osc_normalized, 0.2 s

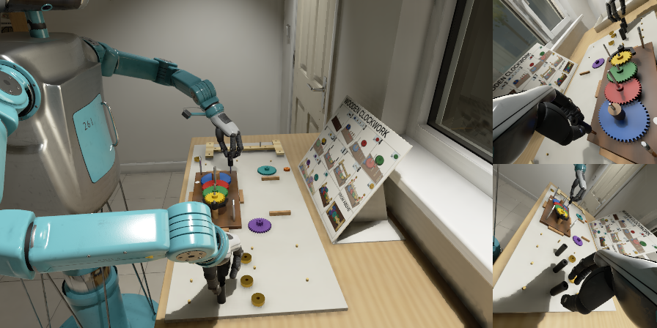R 461 -388 75, 0 0 -100, 49 87 0, 30, tips 15 24 124, 24 69 125, 6 70 125. L 485 138 92, 5 -4 -100, -76 64 -6, 8, tips 14 -35 124, 24 -56 125, 7 -59 124. Base. Camera 480 -863 564, 5 89 -45, 100 -6 -1

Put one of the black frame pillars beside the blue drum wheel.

[-0.019, 0.014, -0.010, 0.000, 0.000, 0.000, 0.36, 0.000, 0.000, 0.000, 0.000, 0.000, 0.000, 0.000, 0.000, 0.000, 0.000, -0.001, -0.032, 0.000, 0.000, 0.000, 1.00, 0.000, 0.000, 0.000, 0.000, 0.000, 0.000, 0.000, 0.000, 0.000, 0.000, 0.000, 0.000]
